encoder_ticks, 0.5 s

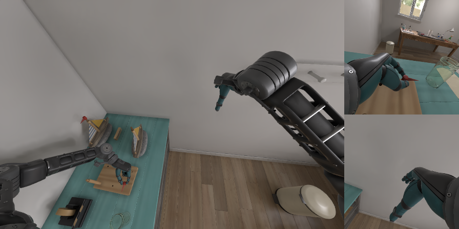R joints 87 26 -65 95 -124 85 -124, 608 -22 531, 9 12 -99, 98 15 10, 96, tips 15 -12 123, 21 106 124, 4 106 125, -13 107 122. L joints -1 71 -46 92 128 -65 -67, 210 320 69, -65 -33 -69, -45 89 -1, 3, tips 21 -31 125, 22 -59 125, 6 -40 63, -10 -38 59. Torso joints 599. Base. Camera 229 27 855, 56 22 -80, 37 -93 0
3036,2339,1311,3129,635,3019,636,96,15,-12,123,21,106,124,4,106,125,-13,107,122,2038,2852,1519,3091,3506,1307,1289,3,21,-31,125,22,-59,125,6,-40,63,-10,-38,59,599,0,0,2048

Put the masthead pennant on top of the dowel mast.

3036,2339,1311,3129,635,3019,636,96,15,-12,123,21,106,124,4,106,125,-13,107,122,2085,2983,1556,3188,3604,1286,1362,0,22,-41,122,21,-50,122,6,-40,63,-10,-38,59,599,0,0,2048
